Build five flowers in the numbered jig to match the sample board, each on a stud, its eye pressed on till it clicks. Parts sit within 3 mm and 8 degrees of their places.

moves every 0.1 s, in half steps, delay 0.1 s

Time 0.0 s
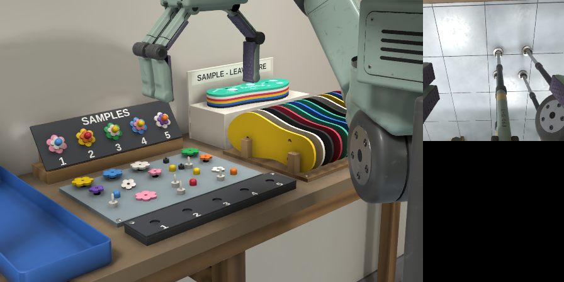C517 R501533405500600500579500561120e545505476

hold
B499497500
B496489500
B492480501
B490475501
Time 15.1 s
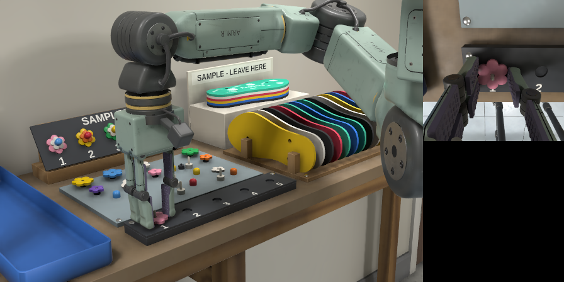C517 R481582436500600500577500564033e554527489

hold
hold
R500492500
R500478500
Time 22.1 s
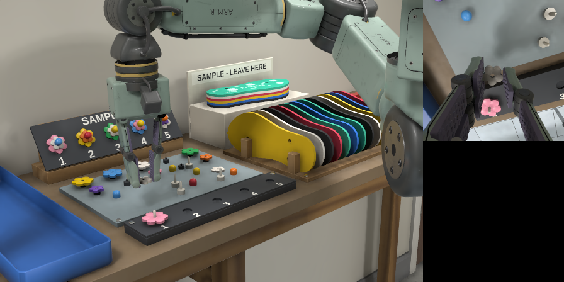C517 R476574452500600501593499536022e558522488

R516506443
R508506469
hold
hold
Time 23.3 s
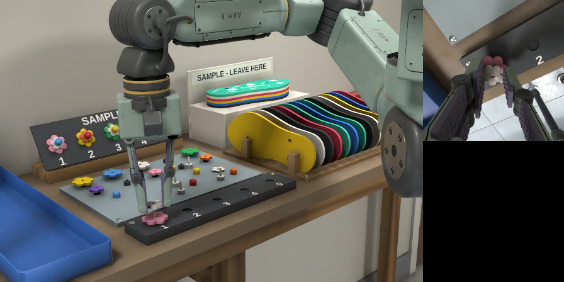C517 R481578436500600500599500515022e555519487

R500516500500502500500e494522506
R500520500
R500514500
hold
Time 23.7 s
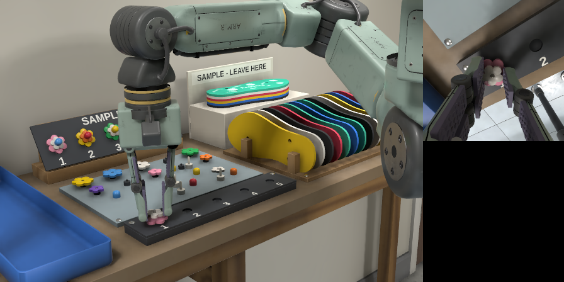C517 R481581436500600500599500514022e554524488

hold
hold
R500500500500500500510
R500500500500500500508
hold
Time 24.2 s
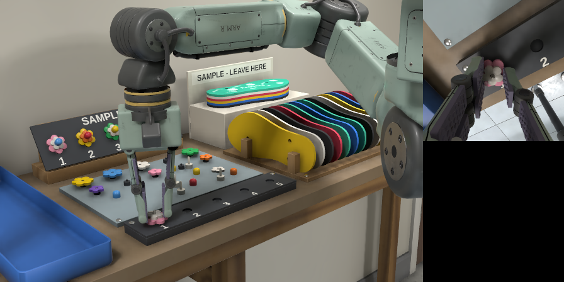C517 R481581436500600500599500514022e554524488

hold
R500498500
R500486500
R498474504500498500492
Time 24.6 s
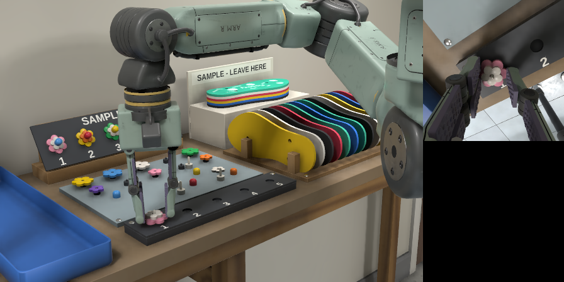C517 R481581436500600500599500514030e554524488

R491474517500486500500
R480484531500474500500
R469492546500466500500
R463496554500462500500
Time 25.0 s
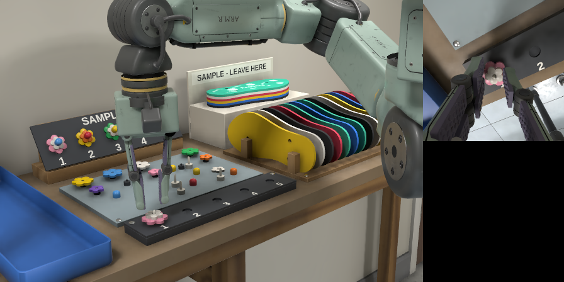C517 R479577439500600500597500523022e554524488

R462500559500460500500
R464502558502460500500
R464504556502460500500
R464504556502460500500
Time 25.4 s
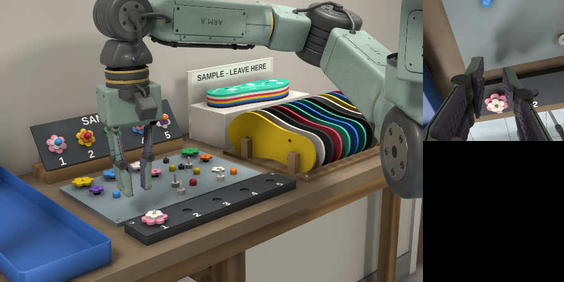C517 R471576451500600499587500549022e552529489

R463506554502462502500
R469508548500464502500
R474510540500468500500
R482510529502474500500
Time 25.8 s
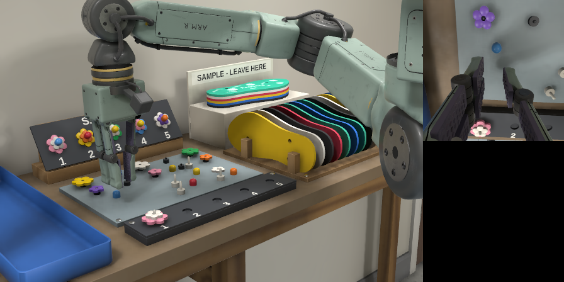C517 R464577462500600500571500570022e548533489

R491506515502486502500
R496502504
hold
R500500500500500500500
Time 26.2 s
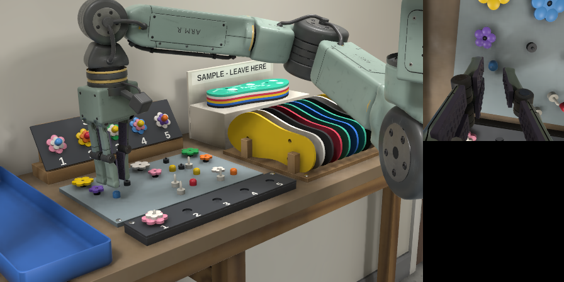C517 R462579466500600500562500579022e547534489

hold
hold
R500518500
R500536500
R500536502
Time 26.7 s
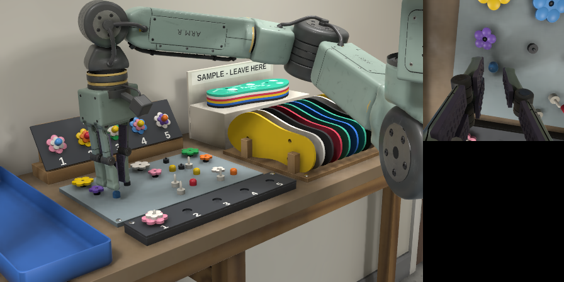C517 R461581466500600500562500579022e547535489

R500524502
hold
R500504500
hold
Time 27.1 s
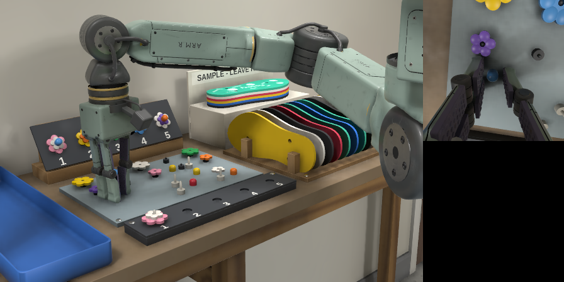C517 R461585466500600500562500579022e548537490

R500500500500500500486
hold
hold
hold
hold
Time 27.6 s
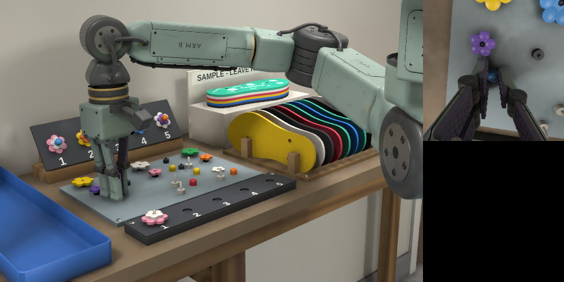C517 R461585466500600500562500579011e548537490

hold
R500500500500500500496
hold
R500492500
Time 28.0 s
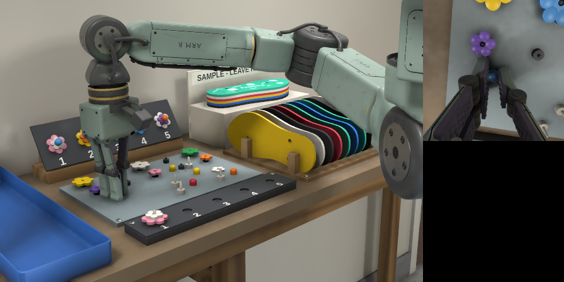C517 R461585466500600500562500579010e548537490

R500478500
R507462488
R520454467
R536458444
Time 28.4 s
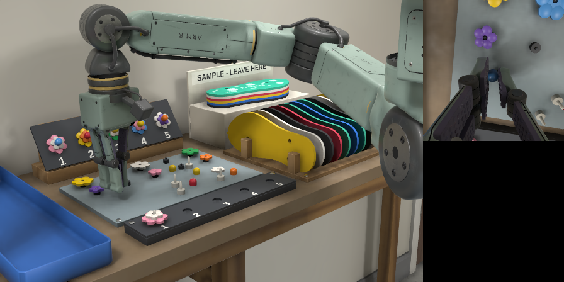C517 R462580464500600500562500579010e548535490

R551468421
R556482408
R558494406
R551502419
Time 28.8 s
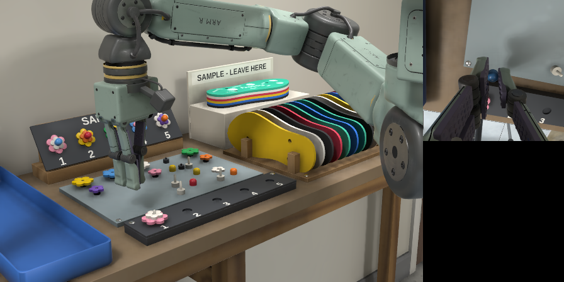C517 R472574448499600501562500579010e551531489

R540506437
R524506462
R511504483
hold
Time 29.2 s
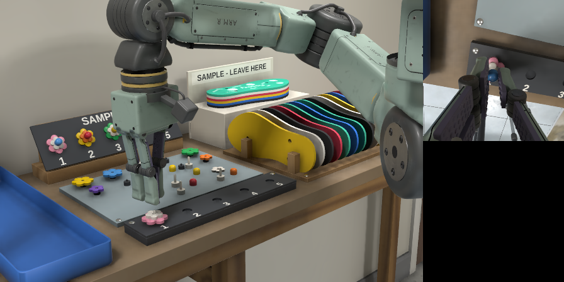C517 R480575437500600500562500579010e552529489

hold
hold
R502508496
R506514494
R506516494
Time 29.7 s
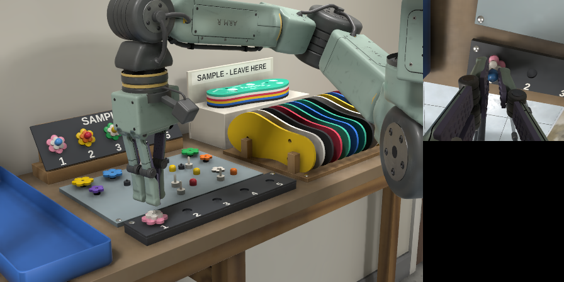C517 R480576437500600500562500579010e552530489

R502514498
R500512500
R500510500
R500512500
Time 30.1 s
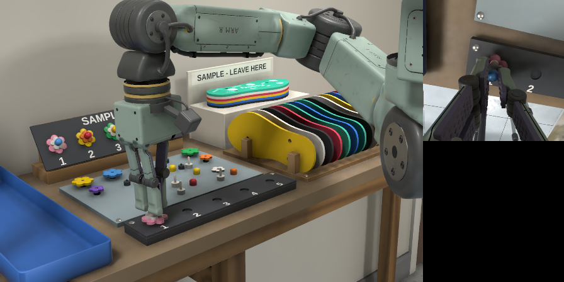C517 R481579436500600500562500579010e552531490

R500514500
hold
R500510500
hold
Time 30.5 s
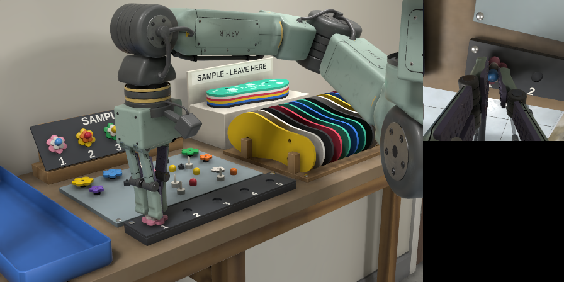C517 R481580436500600500562500579010e552532490

hold
hold
R500502500
R500496500
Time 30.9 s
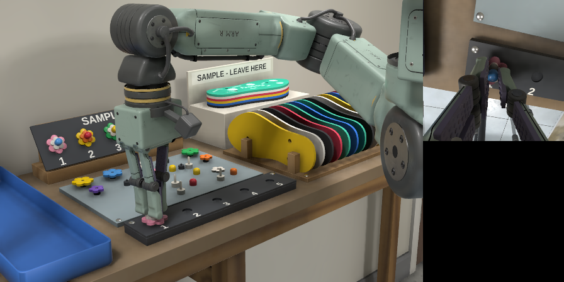C517 R480580436500600500562500579010e552532490

R500496500
hold
R500498500
hold
hold
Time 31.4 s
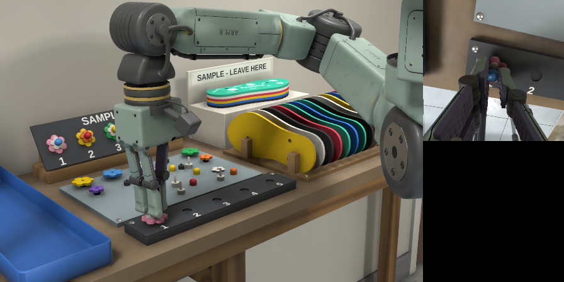C517 R480579436500600500562500579010e552531490

R500502500
R500504500500500500510
hold
hold
hold
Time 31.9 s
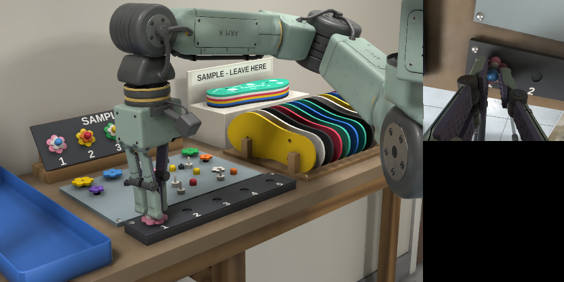C517 R480580436500600500562500579015e552531490

R500498500
R500486500
R500474504
R508474530
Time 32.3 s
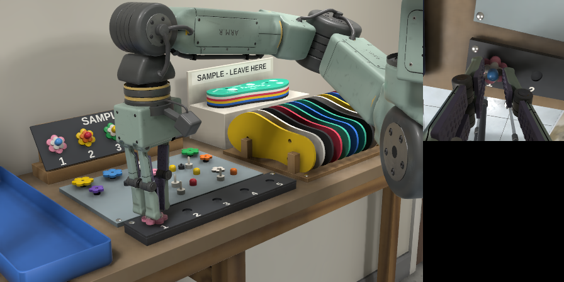C517 R480579436500600500562500579020e552531490

R516484557500500500503e547498507
R521494583e570482504
R522500593e572484501
R522506595e564500502
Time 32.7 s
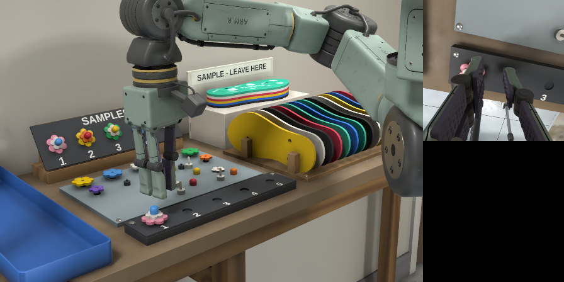C517 R483575447500600500562500579023e561529490

R522512591e554518505
R519514573
R513516549
R508512524
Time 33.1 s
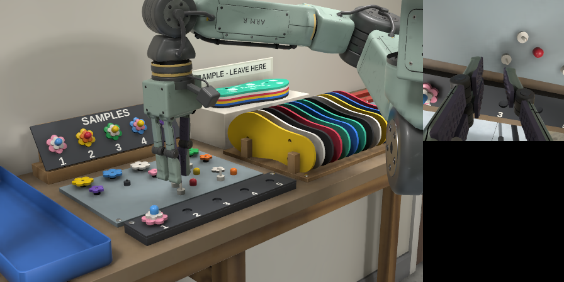C517 R488577464500600499562501579023e573531491

R503504508
hold
hold
hold
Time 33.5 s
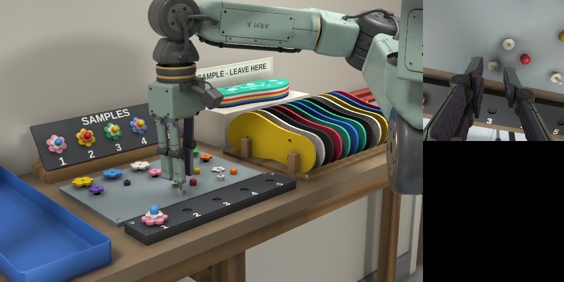C517 R488578468500600500562500579023e574532491

hold
R498520500
R498536500
R500536500
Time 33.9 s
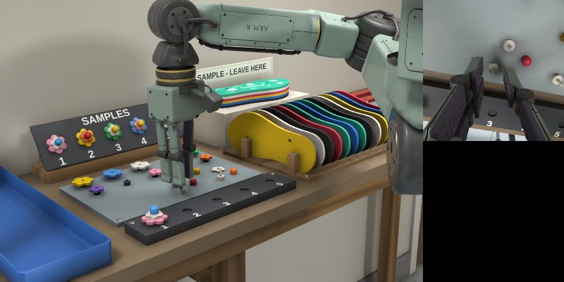C517 R488581468500600500562500579023e574533491

R500522500
R500510500
hold
hold
